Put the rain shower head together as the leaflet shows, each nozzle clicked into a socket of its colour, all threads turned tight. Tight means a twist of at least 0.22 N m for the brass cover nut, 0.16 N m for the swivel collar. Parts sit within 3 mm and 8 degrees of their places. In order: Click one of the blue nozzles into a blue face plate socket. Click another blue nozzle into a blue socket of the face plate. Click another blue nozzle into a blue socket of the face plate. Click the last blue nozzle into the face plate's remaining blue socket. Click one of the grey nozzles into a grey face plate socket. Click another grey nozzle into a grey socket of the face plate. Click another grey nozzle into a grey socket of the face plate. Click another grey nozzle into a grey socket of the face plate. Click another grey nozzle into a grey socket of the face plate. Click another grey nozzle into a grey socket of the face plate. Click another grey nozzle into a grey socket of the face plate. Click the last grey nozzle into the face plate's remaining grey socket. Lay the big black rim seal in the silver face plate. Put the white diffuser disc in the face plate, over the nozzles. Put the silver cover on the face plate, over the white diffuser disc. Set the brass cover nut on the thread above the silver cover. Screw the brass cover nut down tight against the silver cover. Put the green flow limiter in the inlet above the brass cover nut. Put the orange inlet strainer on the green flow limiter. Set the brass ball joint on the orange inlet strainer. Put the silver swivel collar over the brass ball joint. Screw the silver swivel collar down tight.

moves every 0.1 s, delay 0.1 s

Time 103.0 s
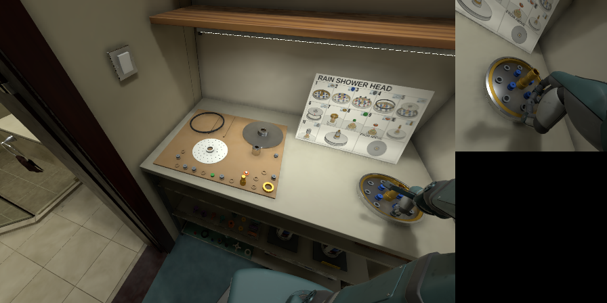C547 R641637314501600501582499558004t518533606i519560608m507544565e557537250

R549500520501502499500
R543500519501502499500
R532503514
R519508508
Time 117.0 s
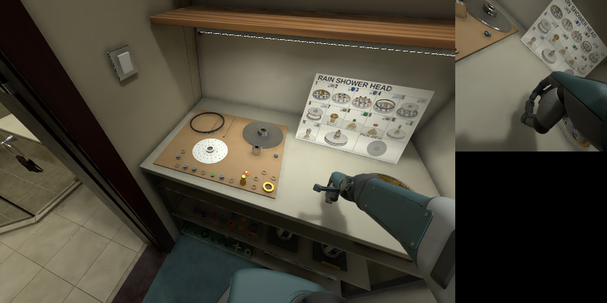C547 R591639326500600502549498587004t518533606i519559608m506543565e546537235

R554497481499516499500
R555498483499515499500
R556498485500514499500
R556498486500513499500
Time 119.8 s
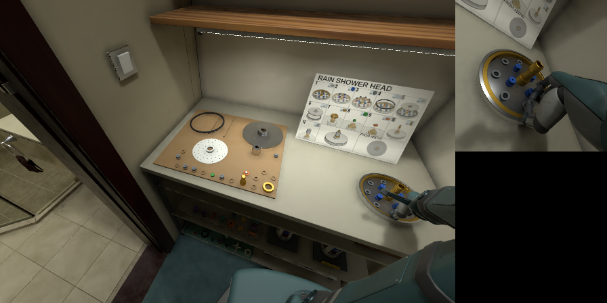C547 R642645314503600502582496557004t518533606i519559608m506543565e563537254

Rt500499500i500499500m500500499
Rt500498500i500502500m500499500
Rt500495501i500504500m500499500
Rt500496500i500504500
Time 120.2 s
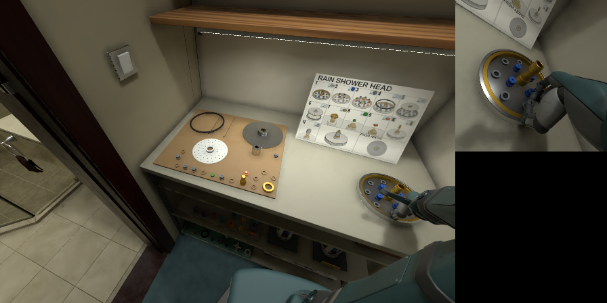C547 R642645314503600502582496557006t518531606i518561608m506543564e563537254

Rt500498500i500504500m500500502
Ri499502500m500500505
Rm500500506
R500497500t500501500m500500506
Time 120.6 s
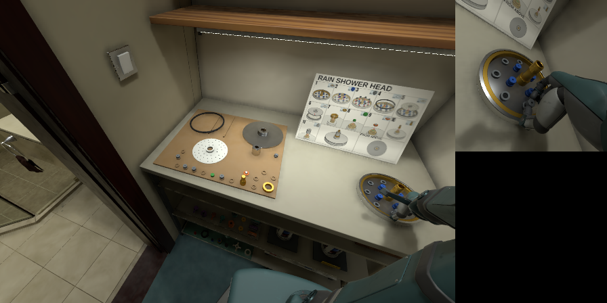C547 R642645314503600502582496557011t518528607i518565608m506543569e563537254

R500493500m500501505
R500492499
R500494498499500501500
R501496498m500500501
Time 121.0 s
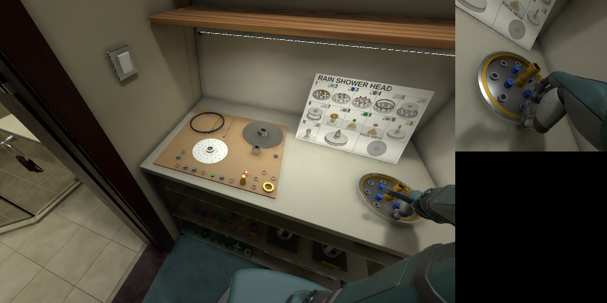C547 R642642313503600502582496557010t518529607i517565608m506544573e562537253

R501498499
hold
hold
Rt500505500i501494500
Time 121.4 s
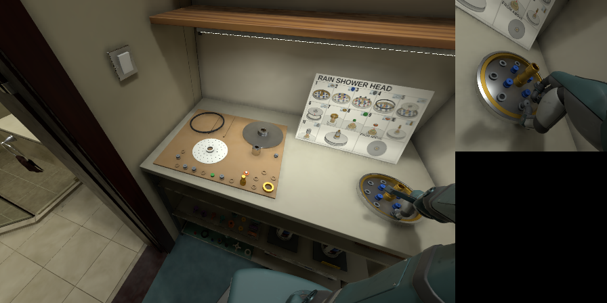C547 R642642313502600501582498557010t518529607i517565608m506543574e561537252

hold
Ri501494500
Ri501494500
Rt500501500i501494500
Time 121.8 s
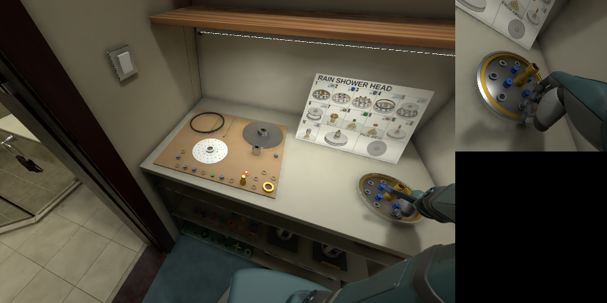C547 R642642313502600501582498557002t518534607i519559608m506543574e561537252

Rt500502500i501494500
Rt500503500i500495499
Rt500503500
Rt500504500
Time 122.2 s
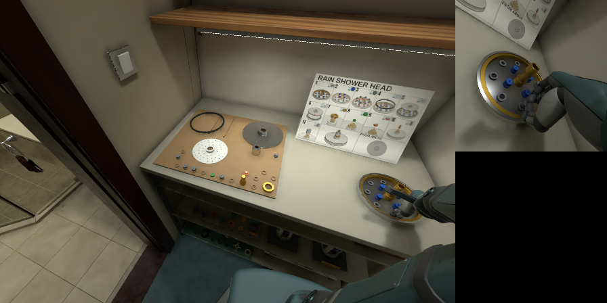C547 R642642313502600501582498557000t518536607i519552608m506543574e561537252

R500502500t500504500
R500505499501501500500t500505500
R500507499t500501499
R500507499500500500500t500502498i501497498m500500498
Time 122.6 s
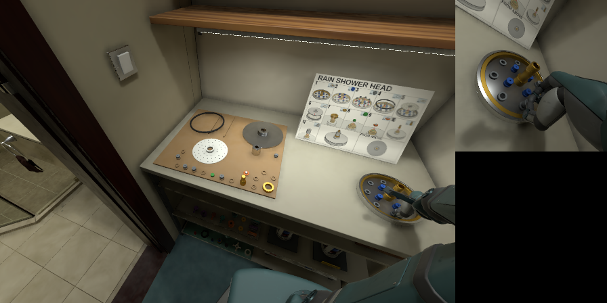C547 R642643313502600502583497556000t518540607i519552608m506543574e562537253

R499510499t500504497i501495497m500500497
R499513498t501507496i501493496m500500497
R498517498m500500497
R498519498m500500497
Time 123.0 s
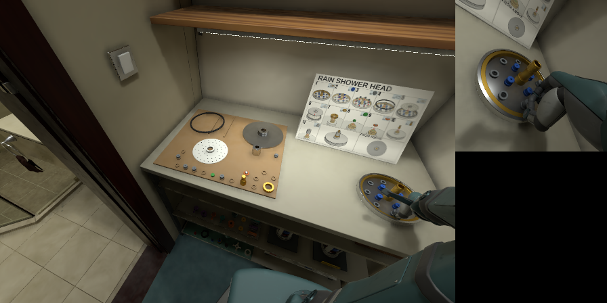C547 R643644313503600503582496556000t517540604i520551606m507543571e563537253

R499517498499500501500i501494498m500500497
Rm500500497
Rm500500497
Rm500500497
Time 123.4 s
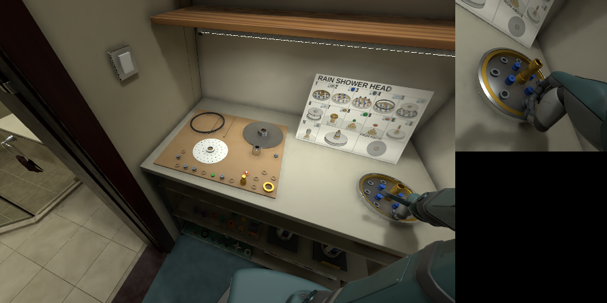C547 R642645313503600503583495556000t518540604i520551605m507544567e564537254

R499514498t501506499i501494499
R499508498t501502501i500499501m500500501
R497500499t500493504i498509503m500500502
R487492505499496500500t500487502i498515502m500499507
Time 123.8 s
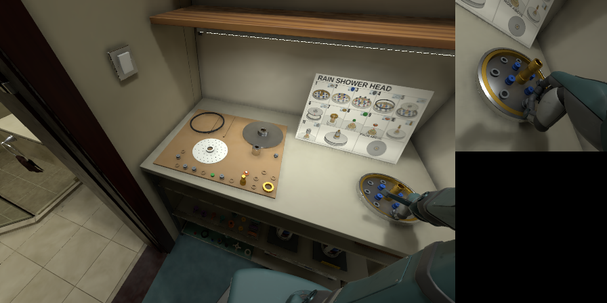C547 R642645313502600503583497556000t518540604i520551605m507544566e563537254

R475486513499492500500i498516502m500498505
R465487519499489500500i499509500m500499504
R458493523499487500500i499503500m499501503
R454496526499486500500
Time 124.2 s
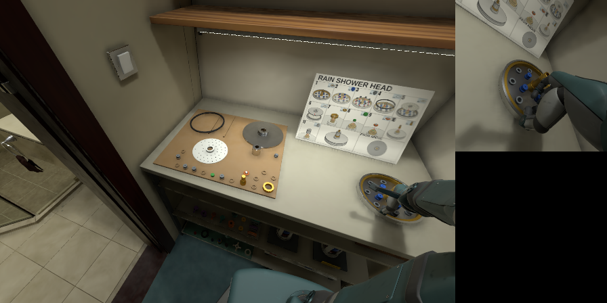C547 R630640318503600501575497566012t518528606i518567607m507542572e557537250

R453496527500485500500m500501502
R452496528500485500500t499499500
R452496528500484500500
R452496527500484500500
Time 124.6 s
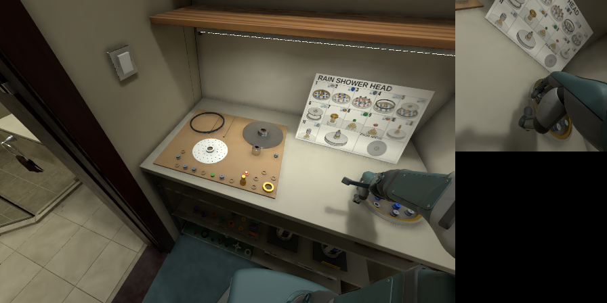C547 R611639329503600501559497581013t517527606i517567607m506543574e552536246

R451497527500484500500
R451497528500484500500
R451496528500484500500
R450496527500484500500
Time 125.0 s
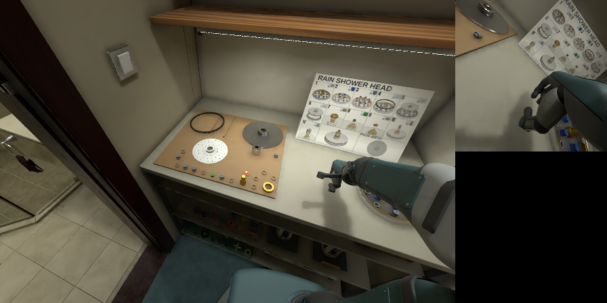C547 R592637340505600501538497593014t517527606i517567607m506543574e551536245

R450496527500484500500
R450496527500485500500
R450497527500485500500
R450496527500486500500
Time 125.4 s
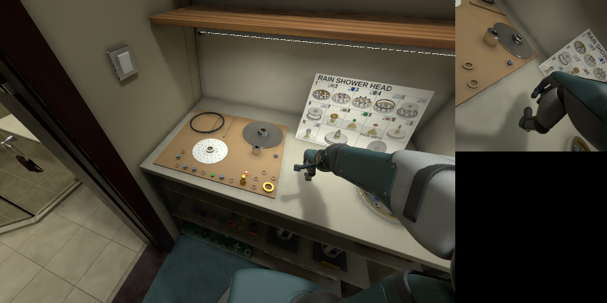C547 R572635351506600501516498599014t517527606i517567607m506543574e551536247

R450496526500486500500
R455497523500488500500
R461498520500490500500
R472501514500493500500
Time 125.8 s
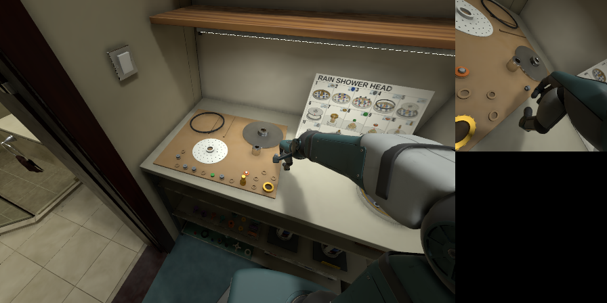C547 R554634361506600502497499600014t517527606i517567607m506543574e552537254

R483504508501496500500
R492503503
hold
hold
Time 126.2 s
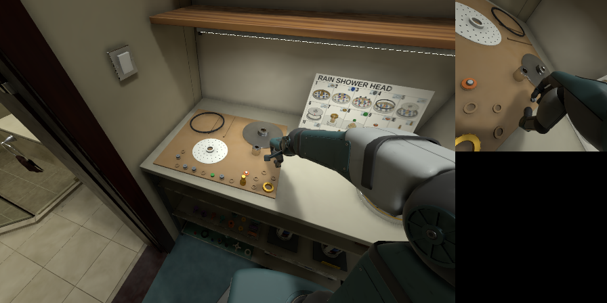C547 R548635364506600503491498600014t517527606i517567607m506543574e551537258

R499500500
hold
hold
hold
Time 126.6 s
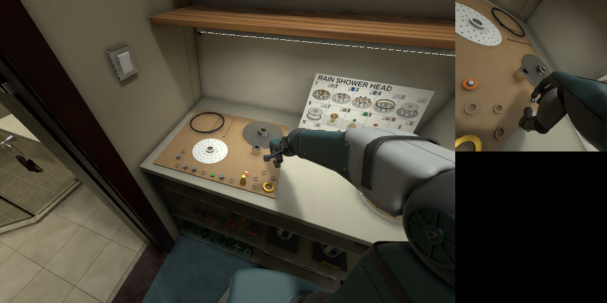C547 R547635364506600503491498600014t517527606i517567607m506543574e551537258

hold
hold
R502493502500501500500
R505487506499502501500
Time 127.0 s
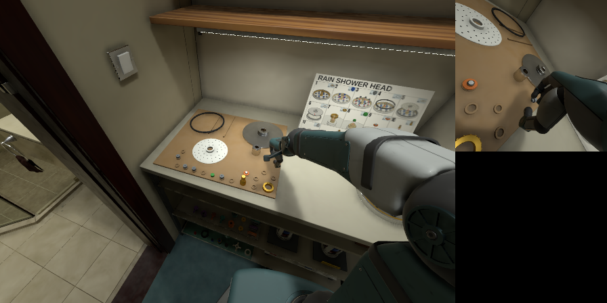C547 R547635364506600503491498600014t517527606i517567607m506543574e551537258

R514488517499506502500
R524492528499510503500
R527496532498511504500
R524498528499509503500
